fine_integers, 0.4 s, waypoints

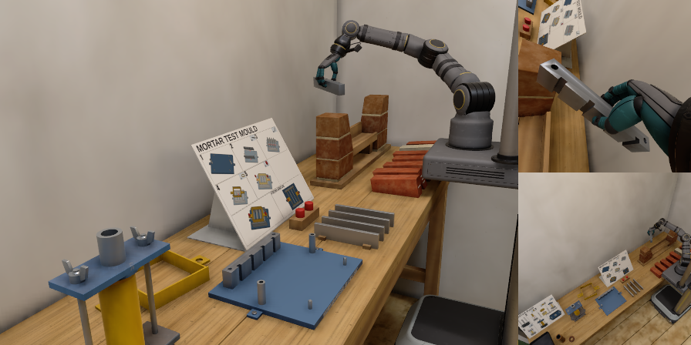R 570 -5 341, -4 -3 -100, 70 71 -5, 18, tips 13 25 104, 21 55 105, 5 56 104. Base. Camera -66 1610 508, 49 -82 -29, -86 -50 -4
57007,-451,34114,-11830,-28793,694,1779,1304,2512,10350,2139,5516,10465,543,5588,10371,0,0,0

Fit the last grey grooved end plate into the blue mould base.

52319,3831,34591,-6263,-30464,650,327,1712,5664,8721,1816,3880,9852,446,3976,9553,1,-20,0
